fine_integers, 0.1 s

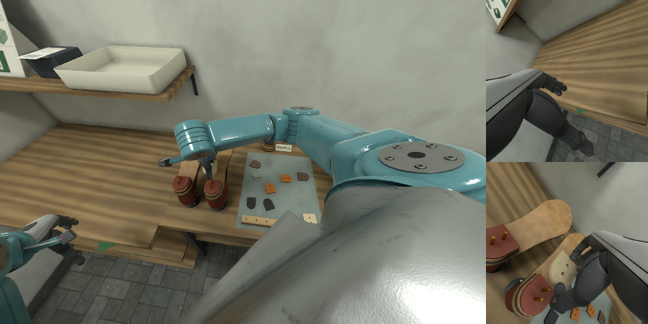R 433 -204 198, -12 -1 -99, 79 -61 -8, 31, tips 16 15 109, 16 77 108, 6 45 63. L 482 183 187, 0 0 -100, -100 0 0, 96, tips 15 12 123, 21 -106 124, 4 -106 125. Base. Head -42 49. Camera 108 -53 628, 48 -44 -76, -67 -74 0
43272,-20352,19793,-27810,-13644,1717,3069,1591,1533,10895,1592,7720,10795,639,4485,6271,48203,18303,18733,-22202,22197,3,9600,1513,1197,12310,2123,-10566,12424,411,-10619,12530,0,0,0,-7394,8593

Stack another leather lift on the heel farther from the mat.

45303,-15703,19796,-28477,-11873,1845,1567,1636,2581,10682,1761,6756,10552,639,4487,6262,48225,18352,18662,-22214,22214,-1,9600,1513,1197,12310,2122,-10566,12424,411,-10619,12530,4,1,0,-7367,8588
